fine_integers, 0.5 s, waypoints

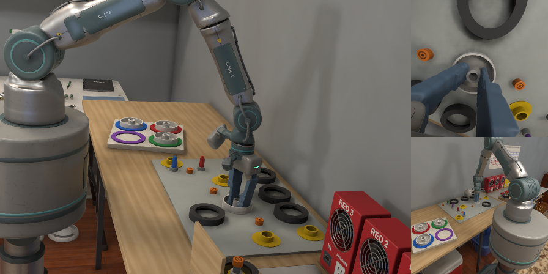R 564 -133 24, 0 0 -100, -39 92 0, 23. Base. Camera 40 -1373 676, 30 89 -33, 95 -28 11
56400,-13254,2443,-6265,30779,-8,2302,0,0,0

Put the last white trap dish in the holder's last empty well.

55727,-11929,7174,-6270,30774,21,0,-1,1,1
